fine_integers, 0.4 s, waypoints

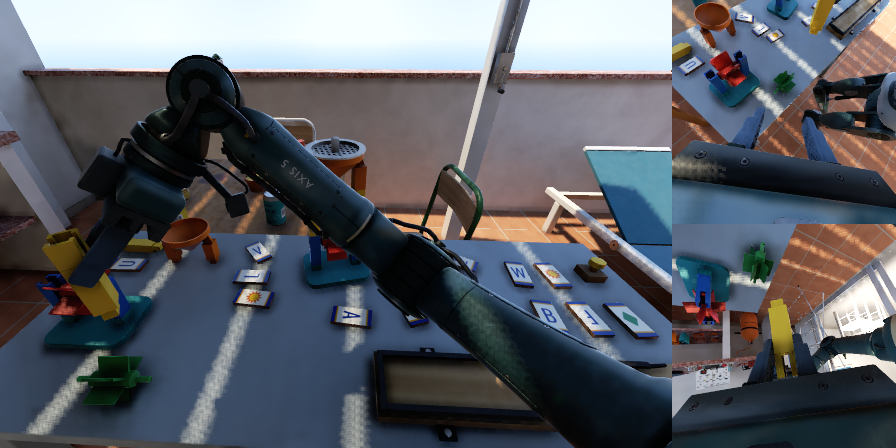R 381 180 251, -25 68 -69, -94 -34 0, 25. L 344 424 227, 20 -65 -73, -96 -29 0, 53. Base. Head -12 34. Camera 116 -19 443, 81 -18 -55, -22 -98 0
38088,18048,25112,-20685,14541,8931,2528,34392,42359,22715,20729,-15296,8145,5311,0,0,0,-2170,5874

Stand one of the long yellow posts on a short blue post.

38097,18030,25107,-20686,14541,8933,0,34429,42292,22711,20730,-15294,8146,5311,201,4661,-753,-2148,5882
